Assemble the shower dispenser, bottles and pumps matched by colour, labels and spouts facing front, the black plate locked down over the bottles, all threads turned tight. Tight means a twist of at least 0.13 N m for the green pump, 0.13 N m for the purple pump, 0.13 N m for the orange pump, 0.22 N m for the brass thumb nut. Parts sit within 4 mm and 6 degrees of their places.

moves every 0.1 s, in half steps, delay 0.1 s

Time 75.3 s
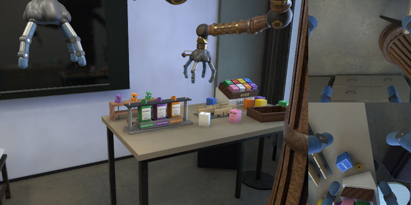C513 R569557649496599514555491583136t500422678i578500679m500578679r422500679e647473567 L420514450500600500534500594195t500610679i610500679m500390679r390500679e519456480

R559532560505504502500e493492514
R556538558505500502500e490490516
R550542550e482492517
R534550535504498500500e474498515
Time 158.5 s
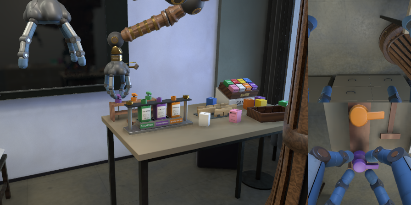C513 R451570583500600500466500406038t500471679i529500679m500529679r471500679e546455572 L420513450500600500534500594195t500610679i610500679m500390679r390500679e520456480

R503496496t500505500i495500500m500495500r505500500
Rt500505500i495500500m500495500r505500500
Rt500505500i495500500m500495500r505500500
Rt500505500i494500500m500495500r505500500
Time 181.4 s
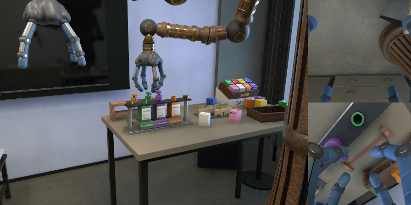C513 R494556564501600500457500590065t500458680i542500679m501542679r458500679e598489560 L420514450500600500534500594195t500610679i610500679m500390679r390500679e520456480

R565498494e557510484
R554500464e544514477
R534500444e524514476
R502500435e492514479
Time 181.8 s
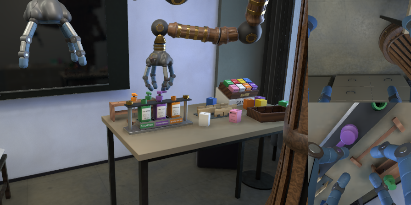C513 R507556564499600500457499590063t500460678i542500679m501542679r458500679e611491557 L421513450500600500534500594195t500610679i610500679m500390679r390500679e520456480

R474500439e464512484
R451502461t500498500e442504494
R439502487t500498501e432496506
R442500518e439486520
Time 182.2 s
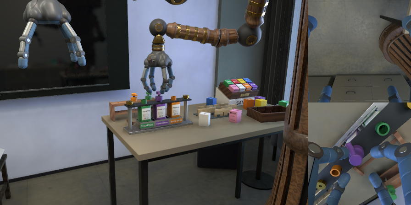C513 R502557553500600500457500590063t500459678i542500679m501542679r458500679e606493553 L420513450500600500534500594195t500610679i610500679m500390679r390500679e519456480

R459498544
R488496559
R519498560t500501500
R546498542
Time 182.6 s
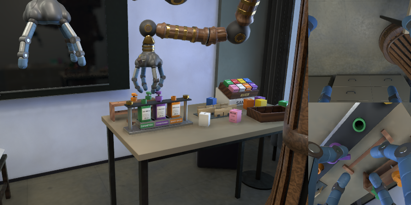C513 R493557561501600500457500590066t500456680i542500679m501542679r458500679e597490558 L420514450500600500534500594195t500610679i610500679m500390679r390500679e520456480

R562500519t500502499e554504497
R561502484e553510486
R552506460e542514476
R529506453
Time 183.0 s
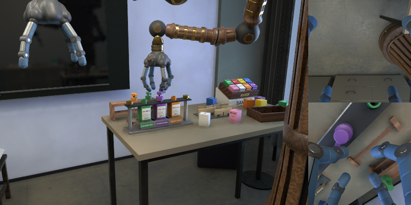C513 R506558564499600500457500590063t500459678i542500679m501542679r458500679e612493555 L421513450500600500534500594195t500610679i610500679m500390679r390500679e519456480

R508502461
R499502470
R496500478
R497498488t500499501
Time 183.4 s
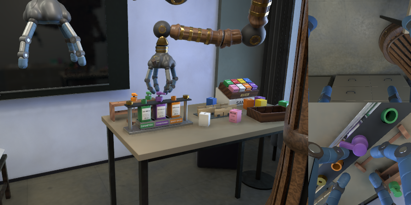C513 R508559558500600500457500590063t500459678i542500679m501542679r458500679e612494552 L420514450500600500534500594195t500610679i610500679m500390679r390500679e519456480

R499498494t500498501
hold
hold
Rt500498501
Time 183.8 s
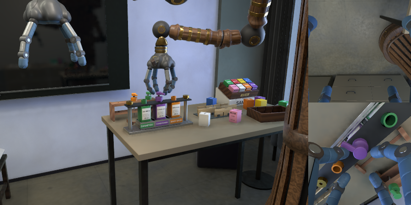C513 R507559557500600500457500590063t500459679i542500679m501542679r458500679e612494552 L420513450500600500534500594195t500610679i610500679m500390679r390500679e520456480

R498498492t500497501
R497498488
R493498486
R493498486
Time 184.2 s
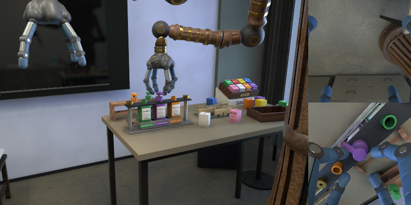C513 R507559556500600500457500590063t500459679i542500679m501542679r458500679e611494552 L420514450500600500534500594195t500610679i610500679m500390679r390500679e519456480

R493498486
R491498486
R489498485t500496500
R489498485
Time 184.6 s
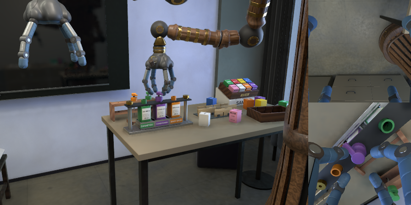C513 R505559554501600501457500590063t500459679i542500679m501542679r458500679e609495551 L420513450500600500534500594195t500610679i610500679m500390679r390500679e519456480

R501498497500500500500
Rt500495501
hold
Rt500498501
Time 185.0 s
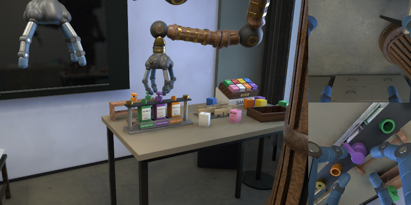C513 R505559554501600501456500590065t500457678i542500679m501542679r458500679e609494551 L420514450500600500534500594195t500610679i610500679m500390679r390500679e519456480

hold
hold
R500498496t500499501
R505492502
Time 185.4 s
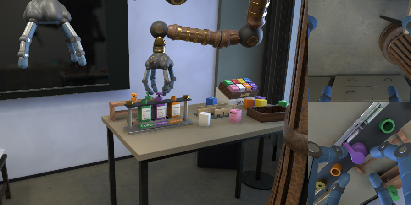C513 R506559555501600501456500590066t500457679i542500679m501542679r458500679e609494551 L420513450500600500534500594195t500610679i610500679m500390679r390500679e519456480

R511484506499504503500t500500501
R511476506
R507472501t500502499
R502482499
